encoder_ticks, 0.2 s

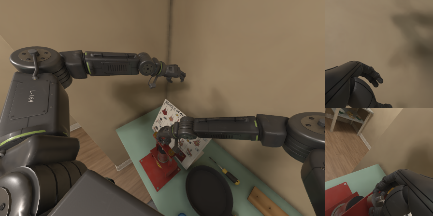R joints 92 8 -113 104 71 -32 24, 380 142 292, 0 -1 -100, 13 99 -1, 21, tips 11 23 104, 20 56 105, 5 56 105, -8 33 50, -18 33 45. L joints 118 54 -120 101 96 -18 -30, 622 180 507, 62 -2 -79, -33 90 -28, 41, tips 12 -13 105, 20 -66 106, 5 -66 105, -8 -34 55, -18 -33 50. Torso joints 929. Base. Camera 129 37 802, 65 29 -70, 41 -91 0
3091,2136,758,3227,2851,1679,2321,21,11,23,104,20,56,105,5,56,105,-8,33,50,-18,33,45,3388,2664,683,3202,3143,1841,1712,41,12,-13,105,20,-66,106,5,-66,105,-8,-34,55,-18,-33,50,929,0,0,2048

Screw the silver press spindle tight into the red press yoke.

3010,2139,827,3302,2549,1441,2776,6,14,38,100,19,46,103,5,49,102,-8,34,49,-17,33,44,3393,2664,680,3205,3140,1842,1717,41,12,-13,105,20,-66,106,5,-67,105,-8,-34,56,-18,-33,50,928,0,0,2048
